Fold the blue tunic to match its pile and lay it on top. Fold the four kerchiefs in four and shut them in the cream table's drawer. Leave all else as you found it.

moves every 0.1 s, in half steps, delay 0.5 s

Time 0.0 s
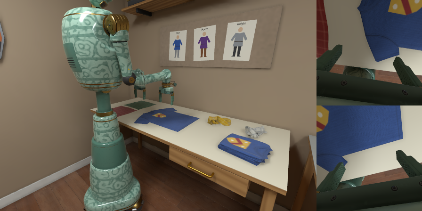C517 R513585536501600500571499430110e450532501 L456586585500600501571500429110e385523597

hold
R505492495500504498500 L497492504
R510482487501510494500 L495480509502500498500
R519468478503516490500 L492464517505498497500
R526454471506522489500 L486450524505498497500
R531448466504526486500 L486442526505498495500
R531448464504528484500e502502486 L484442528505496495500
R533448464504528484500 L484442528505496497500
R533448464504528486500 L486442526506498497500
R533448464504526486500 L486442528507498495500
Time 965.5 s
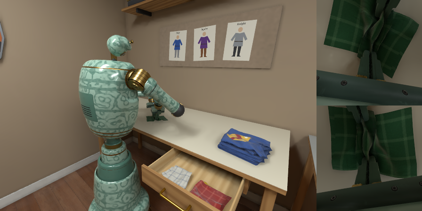C517 R493630566488594532594500534003e528581483 L487631586512593466406500466003e408577600

hold
R500494500 L500496498
R500488500 L500490498
R500480498 L500482498
R500476498502502500500 L500474498
R500474498 L500472498
R500474498 L500474500
R500474498 L500474500
R500474498 L500472500
R500474498 L498474500
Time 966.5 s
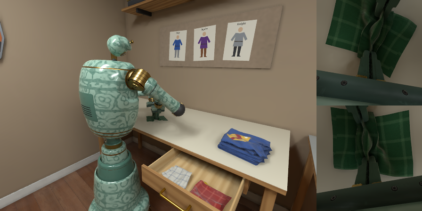C517 R494626566489594532594500534003e529580483 L487627586512593466406500466003e408576601

R500474500 L498474500
R500474500 L500474500
R498474500e503494505 L500474500
R500474500 L500472498
R500476500 L500474500
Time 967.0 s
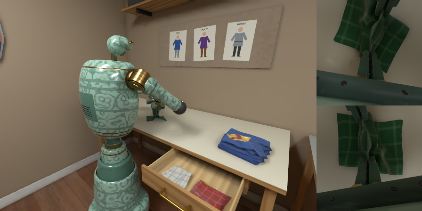C517 R494619566489594533594500533003e532577484 L487620586512593466406500466003e408572604

R500480498 L498480500
R500484498 L498486500
R500490500 L500490500
hold
hold
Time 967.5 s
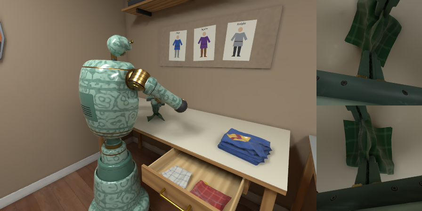C517 R494613566489594533594500533003e533575485 L487613586512593466406500466003e408570606

hold
hold
R498500500500500500517
hold
hold
hold
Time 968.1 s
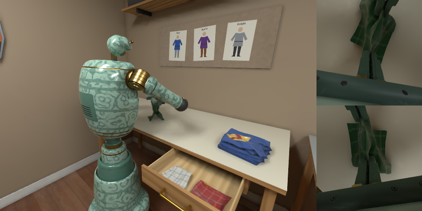C517 R494610566489594533594500533003e534573486 L487611587512593466406500466003e408568607

R500498498500500500520
hold
hold
hold
hold
hold
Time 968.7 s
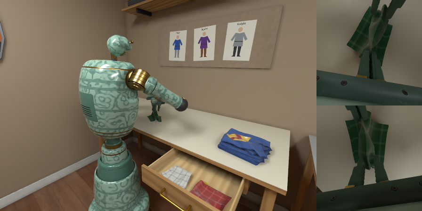C517 R494610566489594533594500533020e534573486 L487611587512593466406500466003e408568607

R497502504500500500504
R495506509498500500510
R494508515 L498498500498500498500
R493508519498500500504
R491508521 L498498502498500500500
R491510523498500500500 L500498500498500500500
R491510523498500498500 L500500500
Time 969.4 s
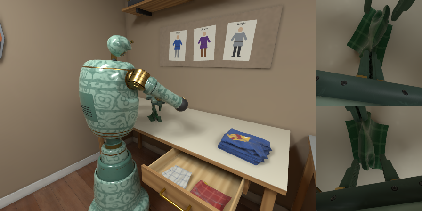C517 R494611567489594532594500533050e533573487 L487611587512593466406500466003e408568607

R493508521498500498500 L498500500498500500500
R493506521496500497500
R491506521 L500498500498500498500
R494506517498500500500
R494504511
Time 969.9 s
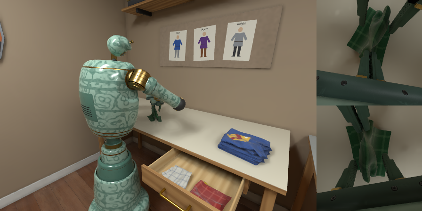C517 R491614573489595530594500533054e530574493 L487611587513593465406500466003e408568607

R497502506
hold
hold
hold
R500498498500500500491
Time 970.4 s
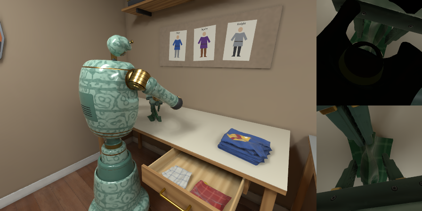C517 R490616578490596527594501534054e527574499 L487611587514592464406501466003e407568607

hold
hold
R498500500
R498500500500500500491
hold
hold
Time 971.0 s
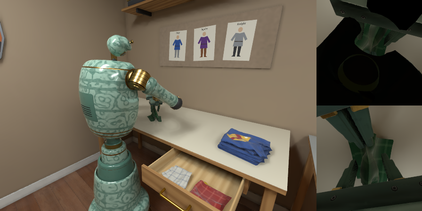C517 R490616578490596528594501534045e527574499 L487611587514592464406501466003e407569607

hold
R500498500500500500491
hold
hold
R498500498
R498500498500500500490
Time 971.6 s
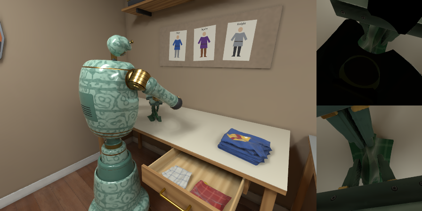C517 R490616578490596528594501534036e527574499 L487611587514592464406501466003e407569607

L498500500
hold
hold
R500498500500500500492
hold
hold
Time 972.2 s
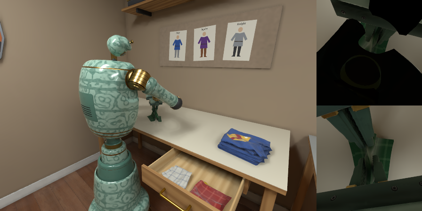C517 R490616578490596527594501534017e527574499 L487611587514592464406501466003e407569607

R498500500 L500498500
R498500500500500498495
hold
hold
hold
hold
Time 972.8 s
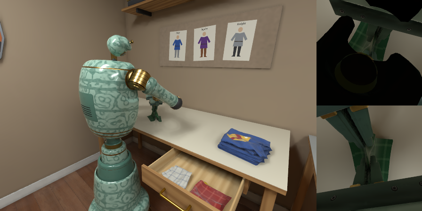C517 R490616578490596527594501533007e527574499 L487611587514592464406501466003e407569607

hold
R496498497500498502500
hold
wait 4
L502498500500500500509
hold
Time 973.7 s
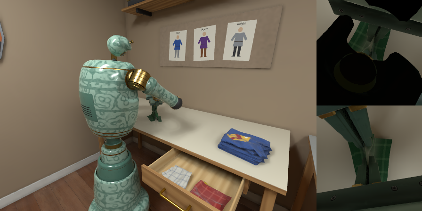C517 R490616578490596527594500533003e527574499 L486611587513592463406500466003e407568607

hold
hold
L498500498500500500512
hold
hold
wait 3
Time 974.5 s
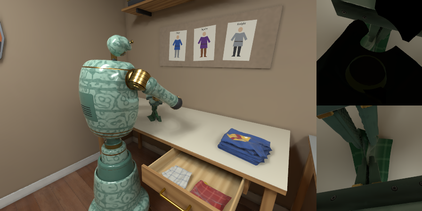C517 R489616578490596527594500534003e527574499 L487611587513592463406500466012e407568607

L497494506500500498503
R500496498 L496488514498500498509
R500490498 L493484521496498499500
R500484498500502498500 L488482527496498499509
R499478496 L484482528496500497500
R497472494498500500500 L484484528494500497509
R497470494 L482484528492500497500
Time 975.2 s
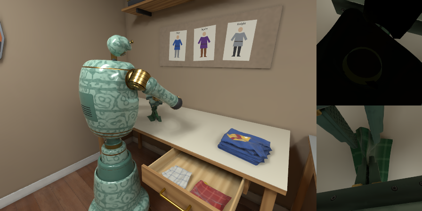C517 R490616578490596527594500534003e527574499 L486610588514592463406501467033e407568607

R497468494498500500500 L482486528494500497508
R495468493 L482488528494500499500
R493468493498500500500 L482488528492500499508
R493468491496500499500 L480490527490500497500
R491466491496500499500 L478494529490500497509
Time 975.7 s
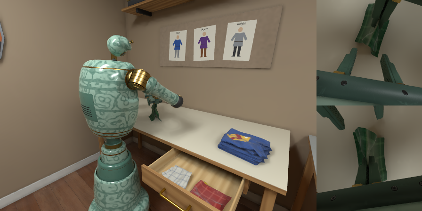C517 R489610577491596527594500533003e528571500 L483606595516590459406501466051e403566610

R489466490496500497500 L478494527490500497500
R491466491e504480513 L480494527490500497504
R493472493498500500500 L485496522492500497500
R495480495 L488496514494500497500
R496488497498498500500 L493496507
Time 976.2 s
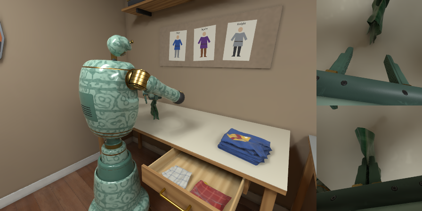C517 R488601575491597525594500533003e531564503 L477603604518586451406500466076e397564613

hold
R500498500500500500500
hold
hold
hold
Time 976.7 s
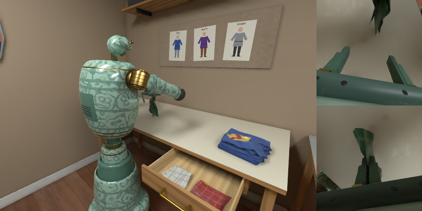C517 R486594573492597523594500534003e532559505 L473602609520582446406500466080e395564614

hold
hold
hold
hold
hold
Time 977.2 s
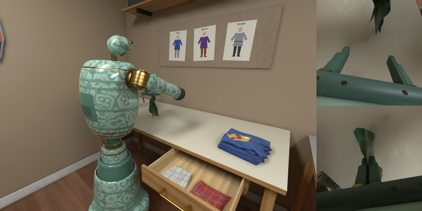C517 R486594573492597523594500534003e532559505 L473602609520582446406500466080e395564614

hold
hold
hold
hold
hold
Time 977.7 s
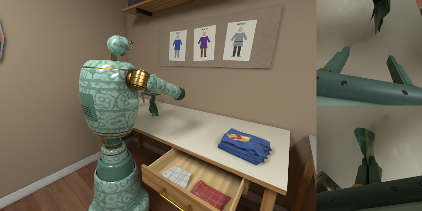C517 R486594573492597523594500534003e532559505 L473602609520582446406500466080e395564614

R508500485500506502500
R518500470497512504500
R531500454495516507500
R540500443495520509500
R543502437495522509500
R541502435493524509500e526500427
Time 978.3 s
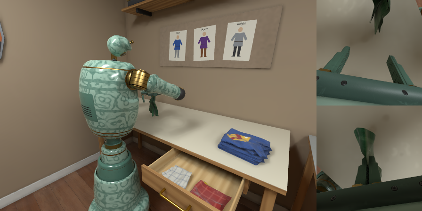C517 R487594572492597523595500532003e533559504 L473602609520582446406500466080e395564614

R541502437492524511500
R543502437492524511500
R543502437493524509500
R543502437495524509500
R539502437495522509500
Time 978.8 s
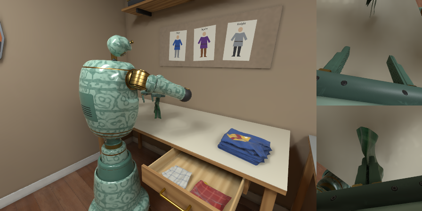C517 R496595559489597521598508515003e540558491 L473602609520582446406500466080e395564614

R533502436495522509500
R521504434496522512500
R512504431500520514500
R506506428502518516500
R502506426502518516500
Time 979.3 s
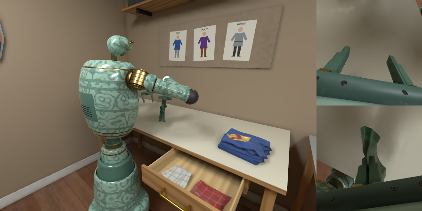C517 R509595540483597518598519490003e546555464 L473602609520582446406500466080e395564614

R500506425502518514500
R498506427502518514500
R498508425502518516500
R500506427502518516500
R500506427502518514500
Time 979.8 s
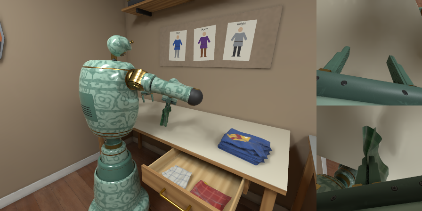C517 R513597521475594522591531472003e543548438 L473602609520582446406500466080e395564614

R498508427502518514500
R494508428502516514500
R488510430504514513500
R477512434505510511500
R471514435505506511500
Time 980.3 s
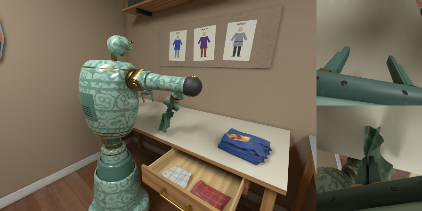C517 R513599502467590529581543459003e535532419 L473602609520582446406500466080e395564614

R467516435505504511500
R465518434505504511500
R465518434505504511500
R466518437505504511500
R470526443503504506500
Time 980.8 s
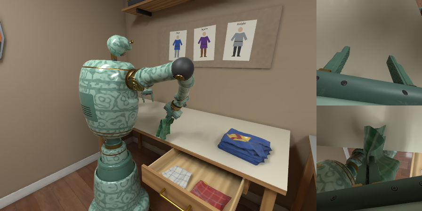C517 R508603482460584537568555451003e520510407 L473602609520582446406500466080e395564614

R475536450503504505500
R484550457504506499500e486530482
R491560464505506495500e496538485
R492566469503506492500e503544490
R494566471503506492500
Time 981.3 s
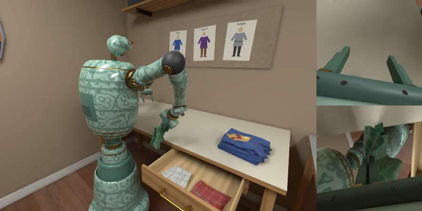C517 R500607466454578543561562451003e512506403 L473602609520582446406500466080e395564614

R495554477503506492500
R496536483501504494500
R497518492
hold
R500500500
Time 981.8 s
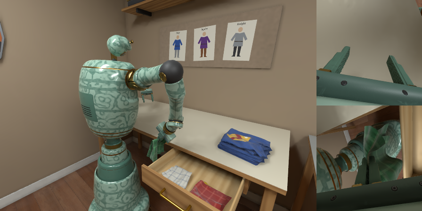C517 R496623456459577549560563451003e510515399 L473602609520582446406500466080e395564613

hold
hold
hold
hold
hold
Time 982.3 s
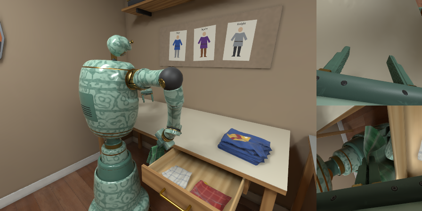C517 R496630453463578551561561450003e509521397 L473602609520582446406500466080e395564613

hold
hold
hold
hold
hold
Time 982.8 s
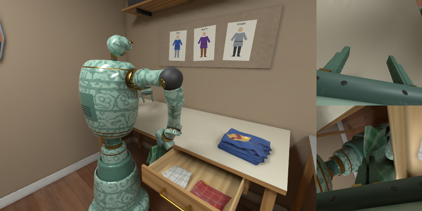C517 R496630453463578551561561450003e509521397 L473602609520582446406500466080e395564613

hold
hold
hold
hold
hold
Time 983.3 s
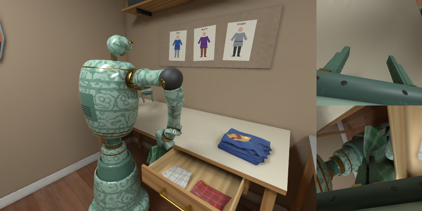C517 R496630453463578551561561450003e509521397 L473602609520582446406500466080e395564613

hold
hold
hold
hold
hold
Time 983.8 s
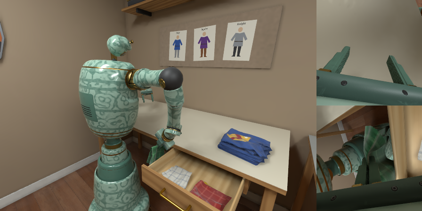C517 R496630453463578551561561450003e509521397 L473602609520582446406500466080e395564613

Re481506489
Re466512481
Re464514481
R503500496
R510502489502502500500e479510491
R521506483502502498500e475510488
R528510474503502496500e473514488
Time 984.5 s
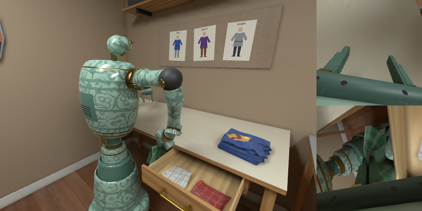C517 R496630453463578551561561450003e508522396 L473602609520582446406500466080e395564614

R533510468505504497500e475518490
R535510467e477516491
R535514469502502498500e487518494
R532518470502502498500e500522500
R530520470
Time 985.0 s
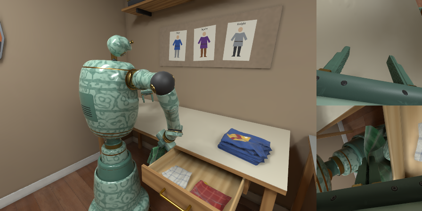C517 R499631450464578552561561450003e499526392 L473602609520582446406500466080e395564614

R530522472500502498500
R532522474e465558493
R530526476e429588488
R524530475e439588500
R524532475e462580511
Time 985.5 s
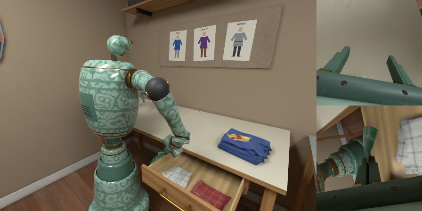C517 R508635442467576555561562450003e496531391 L473602609520582446406500466080e395564614

R528532476e480570515 Le503504494
R527532478e493560519
R528530476e501556520
R528528476e505552523
R528528474e513544524
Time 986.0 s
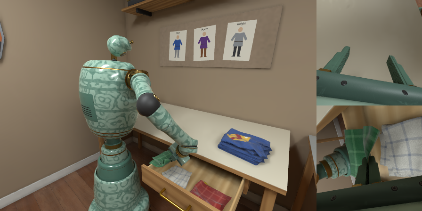C517 R515642435468576556561562450003e486547390 L473602609520582446406500466080e395564614

R530526474e521538525
R528522476e523534523
R521518481e520526519
R514510488e512516512
hold
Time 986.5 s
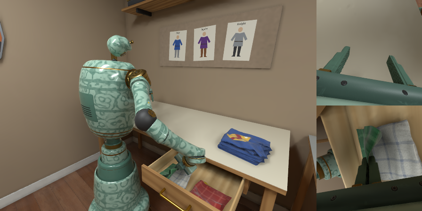C517 R524651428468576556561562450003e485566397 L473602609520582446406500466080e395564613

R500500498
hold
hold
R500500500500500500510
R500500500500500500507
